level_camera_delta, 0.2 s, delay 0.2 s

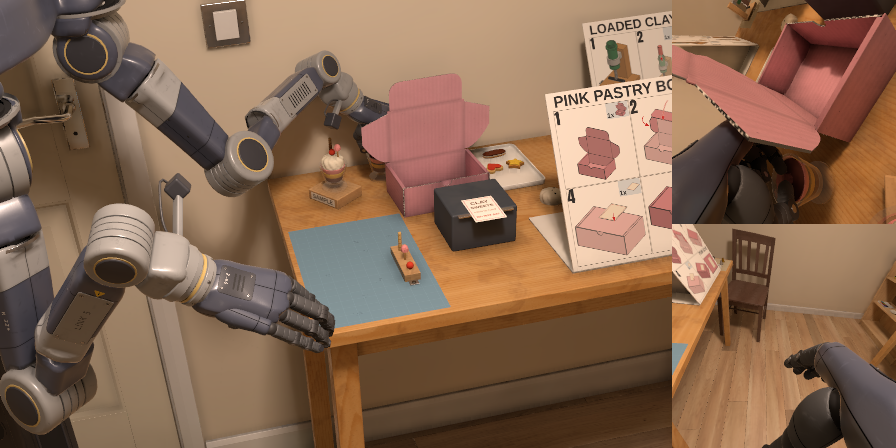R -115 626 838, 15 89 42, 98 -8 -19, 96, tips 15 -12 123, 21 106 124, 4 106 125, -13 107 122, -28 104 102. L 37 777 1592, 0 95 30, -100 -1 5, 1, tips 17 -34 107, 18 -57 108, 6 -44 67, -10 -42 60, -21 -41 54. Base. Camera 828, -4 51 86, 100 7 0

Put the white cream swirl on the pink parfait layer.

R500500500500500500500 L500500500500500500507t500504500i499493500m500500502r500500503l500501503 B500500500
